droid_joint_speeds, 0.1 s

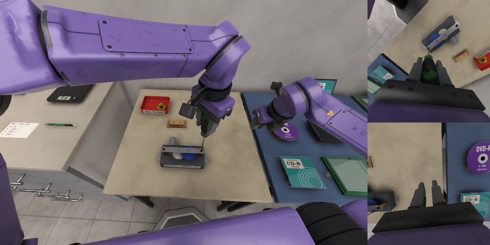R joints 157 96 39 137 47 114 11, 398 -334 152, 30 -3 -95, -9 -100 0, 20. L joints 142 -2 71 88 117 94 166, 353 -111 252, -1 0 -100, 87 49 -1, 33. Torso joints 666. Base. Head -8 52. Camera 124 -11 575, 61 -9 -79, -15 -99 0

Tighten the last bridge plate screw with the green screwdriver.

[0.00, 0.00, 0.00, 0.00, 0.00, 0.00, 0.00, 0.79, -0.02, 0.03, -0.01, 0.09, 0.00, -0.08, 0.07, 0.99, 0.000, 0.000, 0.000, 0.00, 0.00, 0.00]
